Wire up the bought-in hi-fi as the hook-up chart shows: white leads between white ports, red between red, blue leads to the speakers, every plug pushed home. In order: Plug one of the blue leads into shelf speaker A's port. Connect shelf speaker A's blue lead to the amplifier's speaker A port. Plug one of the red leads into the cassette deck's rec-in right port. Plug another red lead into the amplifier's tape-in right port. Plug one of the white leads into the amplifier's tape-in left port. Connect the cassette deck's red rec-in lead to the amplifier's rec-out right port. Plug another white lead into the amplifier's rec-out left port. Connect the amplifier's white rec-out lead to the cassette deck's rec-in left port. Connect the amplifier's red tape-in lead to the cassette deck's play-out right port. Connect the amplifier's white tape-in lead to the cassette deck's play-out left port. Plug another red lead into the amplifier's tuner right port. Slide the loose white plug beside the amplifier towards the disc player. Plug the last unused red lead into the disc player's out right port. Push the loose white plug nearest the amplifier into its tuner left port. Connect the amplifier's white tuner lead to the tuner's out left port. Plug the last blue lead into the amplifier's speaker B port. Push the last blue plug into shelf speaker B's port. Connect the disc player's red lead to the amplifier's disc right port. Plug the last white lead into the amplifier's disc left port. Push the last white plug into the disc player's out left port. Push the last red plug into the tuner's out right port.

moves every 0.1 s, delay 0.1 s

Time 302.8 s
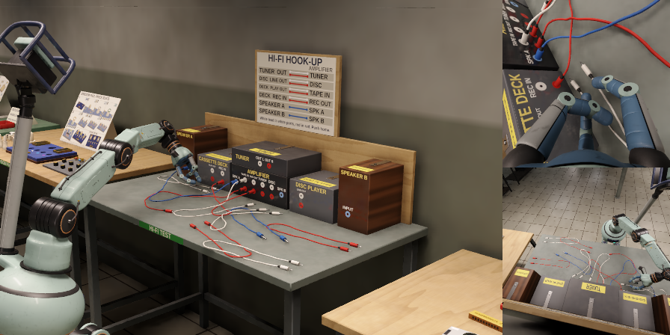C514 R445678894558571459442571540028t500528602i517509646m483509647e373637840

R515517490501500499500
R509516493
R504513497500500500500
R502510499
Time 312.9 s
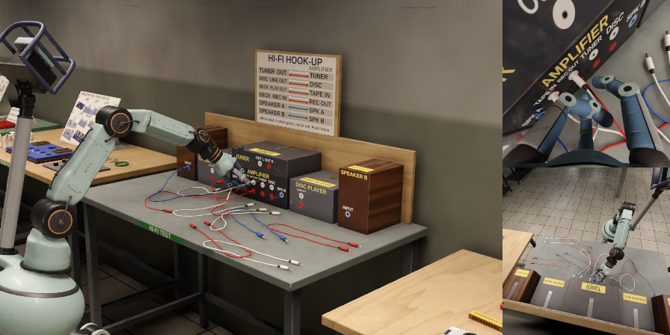C514 R492670856571569516463555426028t500528600i517509647m483509647e381599798

R482484492501501501500t500500502
R471481493504502502500
R460490505508505504500
R452502518511507506500t500500501
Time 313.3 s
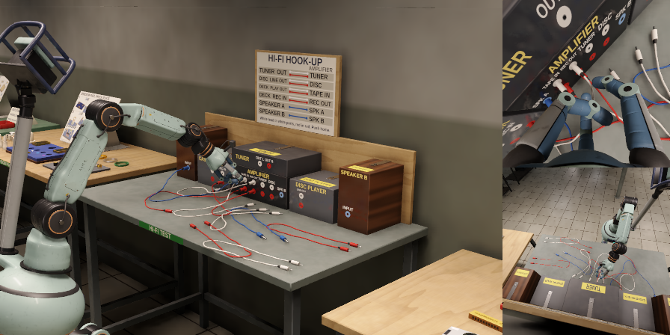C514 R480664855570570518458559431028t500528602i517509647m483509647e372592793

R448509525513507507500
R447510526515507507500
R447510526515507507500
R449510525515507507500
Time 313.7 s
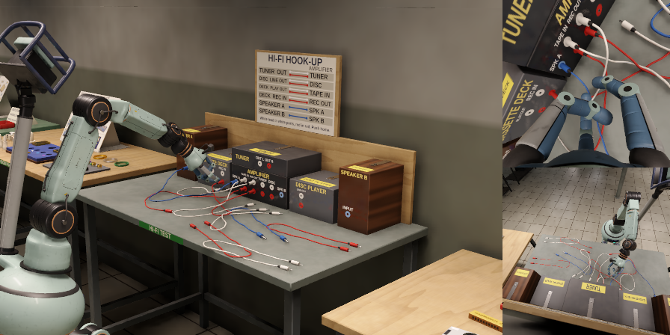C514 R457668866565571525446567450028t500528603i517509647m483509647e364588790

R455509522513506506500
R463507518511505504500
R475505513508503503500
R484504508505502502500
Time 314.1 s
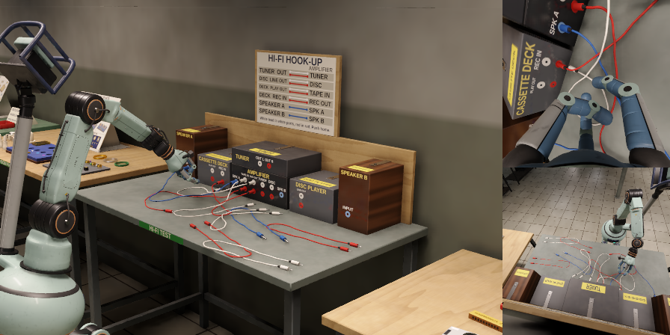C514 R441671874563571532438571466028t500528603i517509647m483509647e360586789

R493502503
hold
R500500500
hold
R501501500500500501500
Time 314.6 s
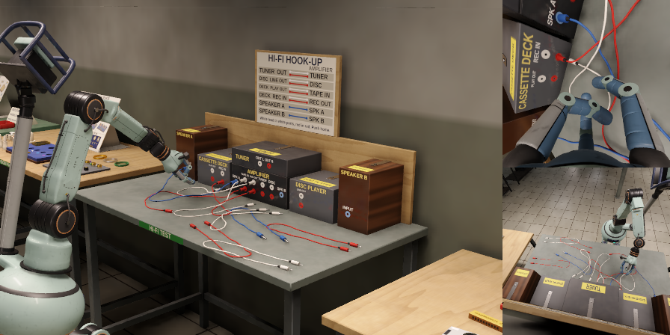C514 R439671875563571532438571467028t500528603i517509647m483509647e360586789

R503503501499500503500
R507505503497499505500
R513510505495499509500
R518515507493499513500
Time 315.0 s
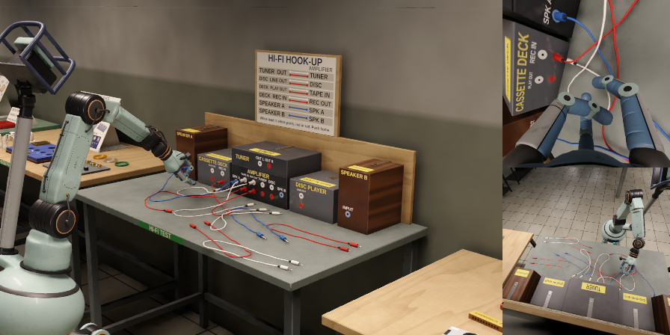C514 R441673876559575531434566465028t500528603i517509647m483509647e363588792

R520517509492498515500
R518516509492498515500
R513512507494498511500
R508507505497498506500
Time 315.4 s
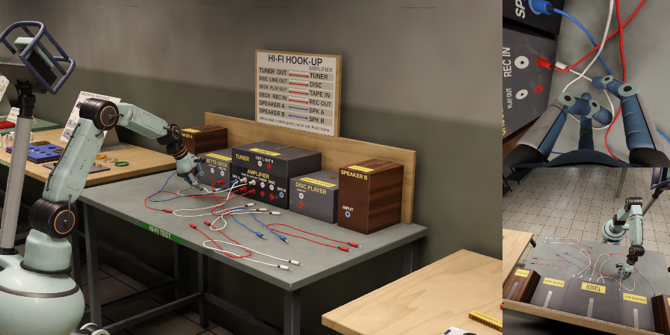C514 R449680879541589522422546457028t500528603i517509647m483509647e372596802

R504503502498499503500
hold
hold
hold
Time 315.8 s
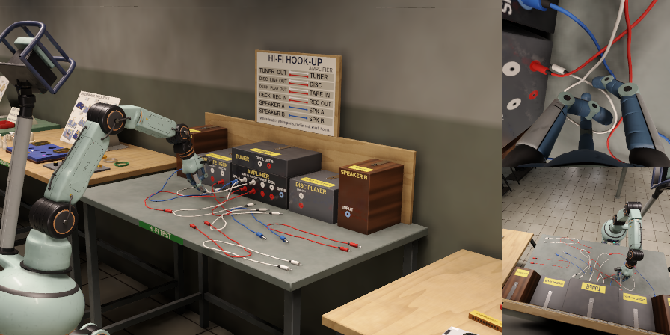C514 R450682880537591520421542455028t500528603i517509647m483509647e374598804

Ri493496501m507496501
Ri491495499m509495499
Ri490495498m510495498
Ri491495497m508495497
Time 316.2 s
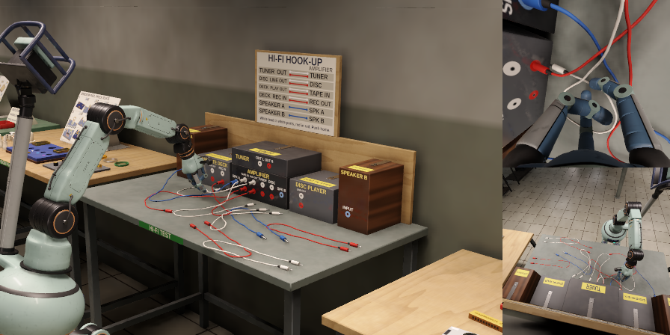C514 R450682880537591521421542455017t500528603i509505646m491505646e374598804

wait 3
Rt500500499
hold
Rt500501500
Rt500500501
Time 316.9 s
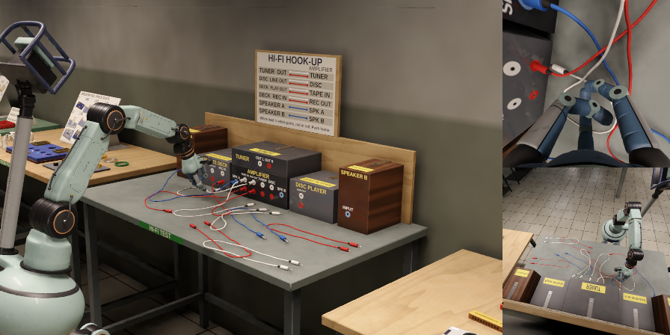C514 R450682880537591521421542455012t500528602i506502646m493502646e374598804

hold
R500501500t500499498
R500504500t500499497
R500507500
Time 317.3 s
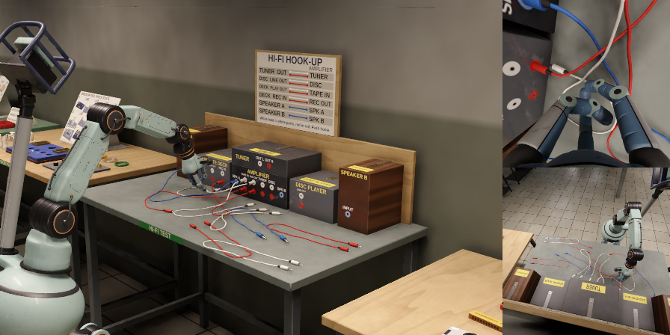C514 R450682880537591521421542455012t500528601i506502646m493502646e374598804

R501509500t500500499
R501510500
R501510501t500500501
R501508501t500500501
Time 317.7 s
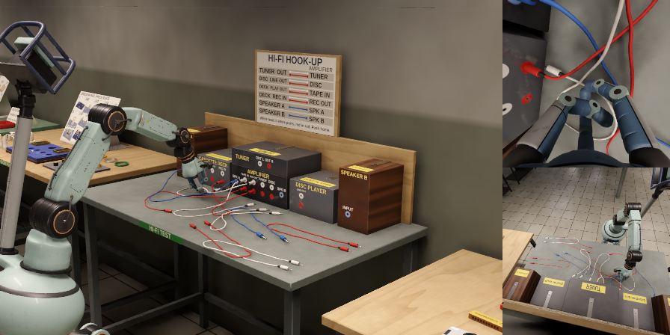C514 R450686880537591521421542455011t500528600i506502645m494502645e375599805

R500505500t500501502i497500499m504500499
Rt500501502i496502498m505502498
Ri495503497m507504497
Rt500499498i493505497m509505497
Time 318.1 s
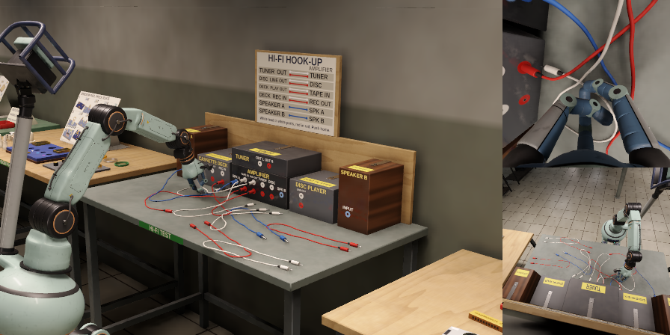C514 R450687880537591521421542455010t500528602i506501644m494501644e375599805

R500504500500501500500i491506498m510507497
R496504499500504500500i489507498m511507497
R490504497500507501500i487507498m512507497
R481504496500512501500
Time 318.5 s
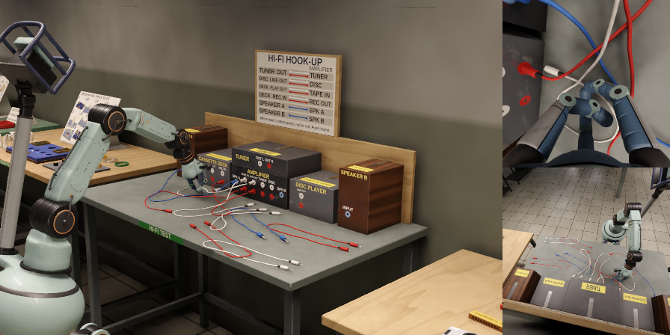C514 R449686880538590519419543460010t500527600i505502645m494502645e374599805

R474505497499517501500i498500499m502500499
R471505503499519501500t500501501i497501498m503500499
R472505510500519501500t500501502i496502497m502501499
R474503514500518500500t500501502i495505497m504504499
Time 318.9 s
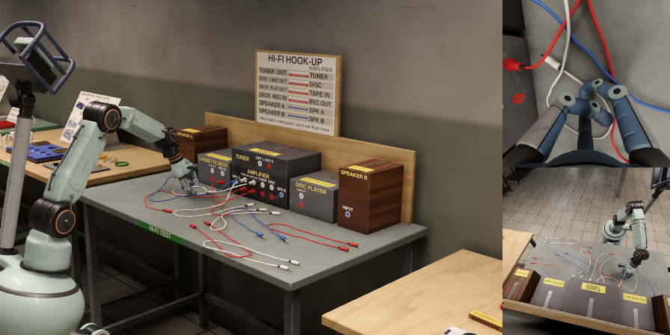C514 R438687880542590509411543482010t500528601i506500644m495500644e370597806

R475503517499517500500i492507497m505507499
R477502519500515501500t500499499i490509498m506508500
R479503520500513501500t500499497i488508498m507509500
R483503517500510500500t500499498i487507498m508509500
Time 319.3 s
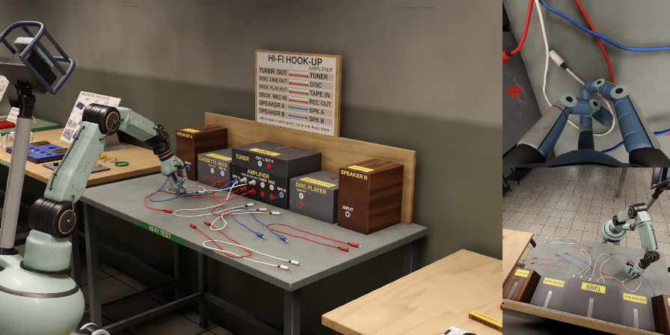C514 R428686888543590499410543503011t500528601i506503644m495503644e368601814

R488505513500507500500i486506498m509507499
R494505507500504501500
R497506503t500500501i498498498m501499499
Rt500501501i497498496
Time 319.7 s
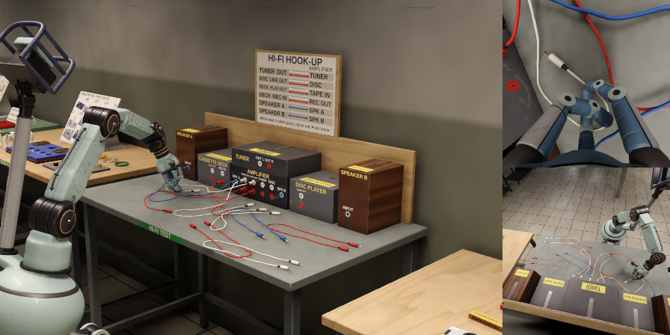C514 R425686891543590496410543509010t500527600i505502646m495503646e367603817

Rt500501502i497500497
Rt500501502i506507501m492507502
Ri507508501m494507500
Rt500499498i508509502m496509499
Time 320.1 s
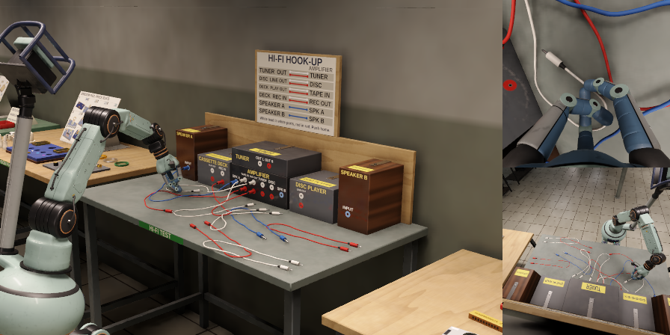C514 R425687891542591496410543509013t500529602i508501643m493502643e367604817

Ri508512503m496511500
Ri510516506m493513503
Ri510519506m487513506
Ri510519505m486510506
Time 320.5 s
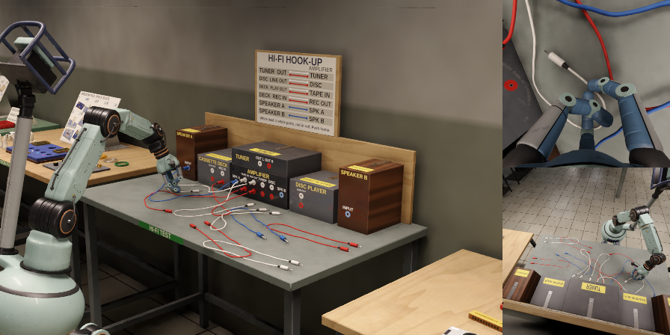C514 R425686891543590497410543509019t500527600i511506643m491510642e367603817

Rt500500501i510519505m483507506
Rt500501501i511517505m483503505
hold
hold
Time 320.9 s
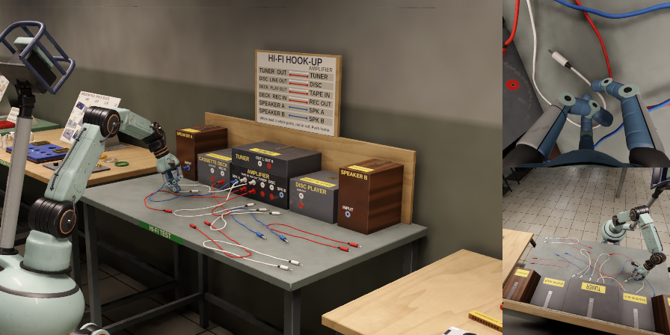C514 R425686891542590497410543509027t500528601i512510644m481509644e367603817

hold
R499501500
R499494500499500500500
R500483500499500497500t500500502i505496503m508500502
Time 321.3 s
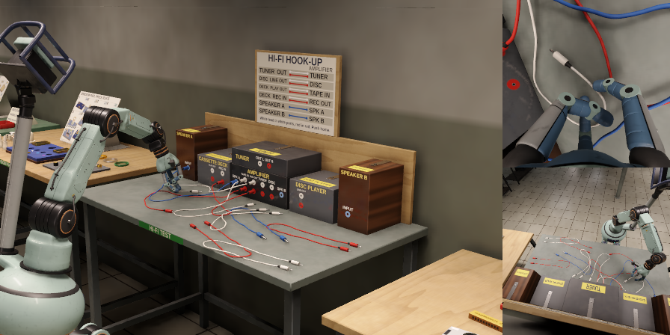C514 R425684891542591496410542508038t500529601i516517646m474512647e367603816

R501474498499501492500i504487502m511498500
R504479495498502483500i499486499m510497499
R507491493498502477500i497496499m503498499
R506497496498501480500i497502499
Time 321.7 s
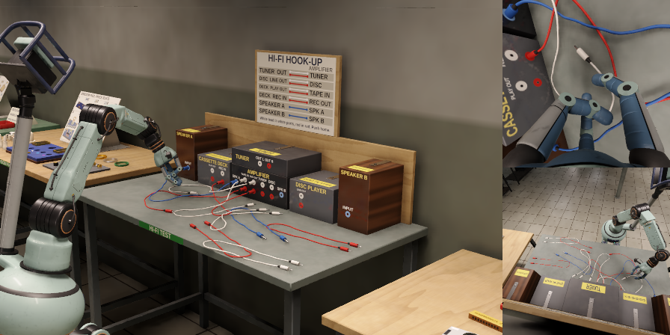C514 R427676889561579493421561509029t500529603i519506647m484510647e363600815

R504499498499500487500
R502500499499500493500
Ri499501500
hold
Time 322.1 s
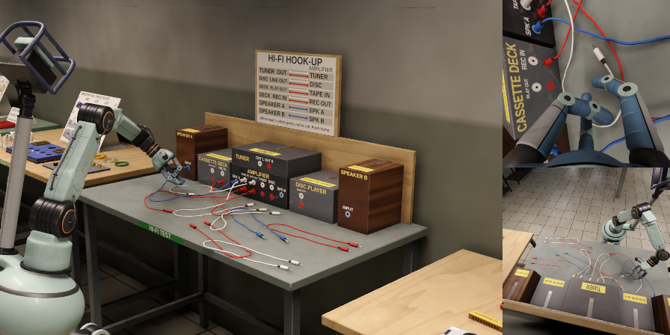C514 R429676888570571492430571508028t500529603i517509647m484509647e362600815

hold
R499500497500503500500
R498500494500508500500
R496500489500513500500
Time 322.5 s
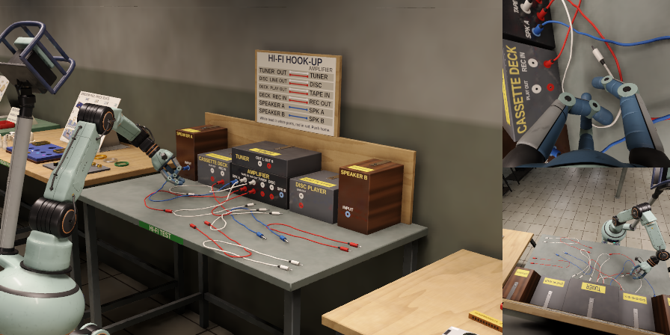C514 R428676887570570488431571512028t500529603i516509647m484509647e362601816

R495501485500516501500
R497500487500514500500
R498501492500510500500
R499500496500506500500
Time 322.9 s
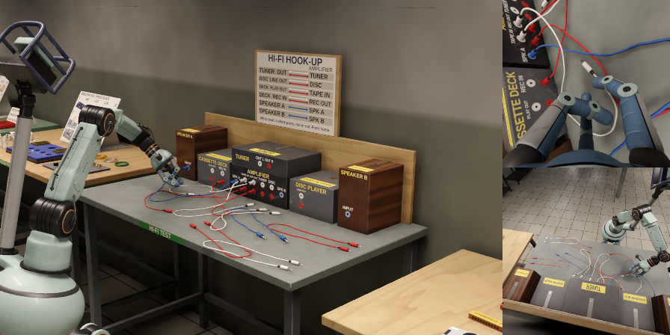C514 R426676881566571475434571525028t500528603i516509647m484509647e363603818

hold
hold
hold
R504503499
R509507497
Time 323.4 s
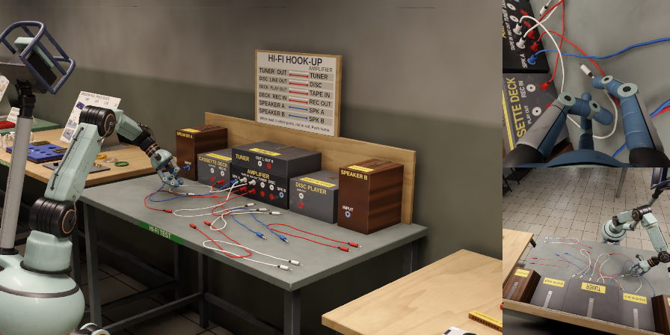C514 R427676881566571474435571527028t500529603i516509647m484509647e363603819

R515512495
R519516495
R516517496
R510516497
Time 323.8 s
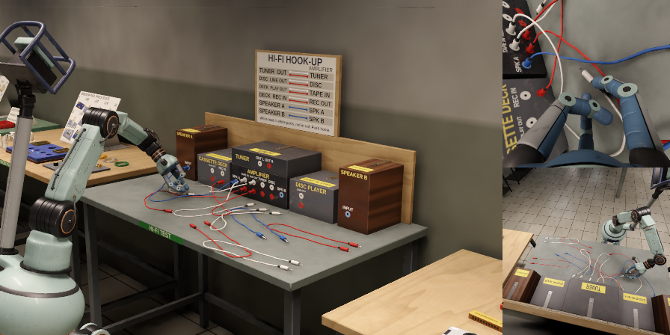C514 R434683879565571473434571527028t500529603i516509647m484509647e366605820

R505513498
R502509500
R501506500i501502500
Ri502505501m499504501
